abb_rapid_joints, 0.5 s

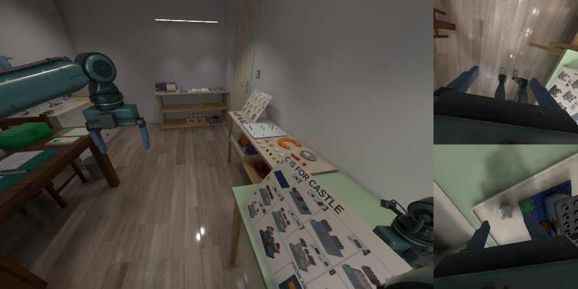R joints 47 112 -83 116 -90 53 19, 223 -523 72, 1 0 -100, -24 -97 0, 72. L joints 108 31 -90 74 103 -103 44, 533 183 345, 0 0 -100, 0 -100 0, 110. Torso joints 399. Base. Camera 118 -17 571, 85 -16 -51, -19 -98 0
T_ROB_R: MoveAbsJ [46.8,111.8,-83.3,115.6,-90.4,52.6,18.9], vmax, fine, tool0;
T_ROB_R: g_MoveTo 71.8;
T_ROB_L: MoveAbsJ [108.2,31.3,-90.0,74.2,102.6,-103.3,44.3], vmax, fine, tool0;
T_ROB_L: g_MoveTo 110.0;
Set_torso [398.6];
Set_base [0.0,0.0,0.0];

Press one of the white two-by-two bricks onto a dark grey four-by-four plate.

T_ROB_R: MoveAbsJ [45.5,109.3,-85.3,114.2,-92.5,49.6,20.8], vmax, fine, tool0;
Set_base [-0.2,0.0,0.0];
